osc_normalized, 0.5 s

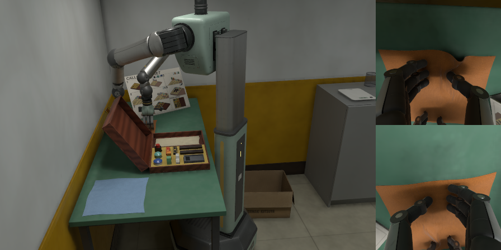R 431 18 18, 0 1 -100, -53 85 1, 27, tips 0 -21 142, 23 28 146, 0 24 145, -23 24 145. L 574 103 17, -1 1 -100, 53 -85 -1, 35, tips 0 26 143, 23 -31 146, 0 -26 145, -23 -26 145. Base. Camera -717 1428 858, 47 -77 -42, -86 -51 -4

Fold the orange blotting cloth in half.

[-0.002, 0.003, -0.001, 0.000, 0.000, 0.000, 0.43, 0.000, -0.104, 0.039, 0.000, 0.054, 0.017, 0.000, 0.045, 0.015, 0.000, 0.044, 0.017, 0.000, 0.000, 0.000, 0.000, 0.000, 0.000, 0.76, 0.000, 0.014, 0.022, 0.000, 0.021, 0.006, 0.000, 0.023, 0.002, 0.000, 0.024, 0.005, 0.000, 0.000, 0.000]
